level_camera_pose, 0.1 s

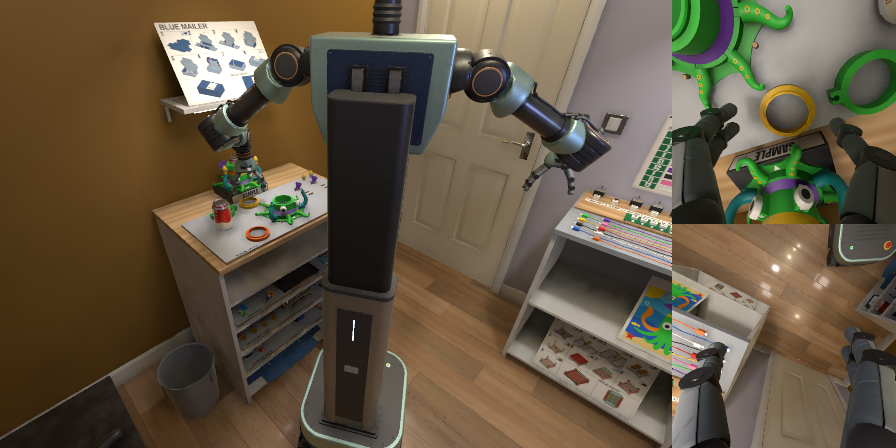R 779 547 1107, 0 100 0, -97 0 25, 126, tips 0 -75 146, 12 74 147, -12 74 147. L -373 675 1327, 1 100 0, -93 1 -38, 102, tips 0 60 145, 12 -59 147, -12 -59 146. Base. Camera 1625, 1 54 84, 100 -1 0
R695637527500600500403500525126t500500500i500500500m500500500 L407669582501600500407501462102t500500500i500500500m500500500 B500500500

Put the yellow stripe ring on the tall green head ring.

L404675584500600500408500461102m500500501
